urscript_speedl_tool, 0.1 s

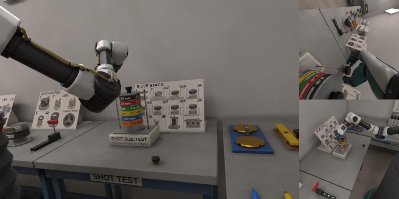R -192 92 978, 18 83 53, -95 1 30, 40, tips 15 19 124, 24 74 125, 6 74 125, -10 40 66, -22 40 59. Base. Camera 367, -2 17 99, 99 11 0

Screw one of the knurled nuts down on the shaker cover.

speedl(in_tool([0.000, -0.009, 0.000, -0.80, -0.03, -1.21]), a=5)
rq_move(187)
set_thumb([-0.001, 0.060, 0.000])
set_index([-0.005, -0.055, 0.000])
set_middle([0.005, -0.055, 0.000])
set_ring([0.000, 0.000, 0.000])
set_little([0.000, 0.000, 0.000])
set_base([0.000, 0.000, 0.00])
